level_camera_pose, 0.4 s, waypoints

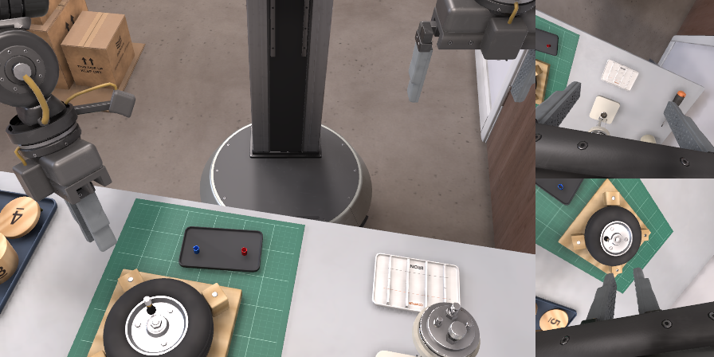R -201 522 337, 23 91 -35, 67 -41 -62, 24. L 226 418 464, 0 100 0, 100 0 -1, 110. Camera 1554, -1 78 62, 100 1 0
R450631334523591465567459438024 L556604366500600500600500499110

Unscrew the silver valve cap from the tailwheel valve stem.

R455641328515591461529458414024
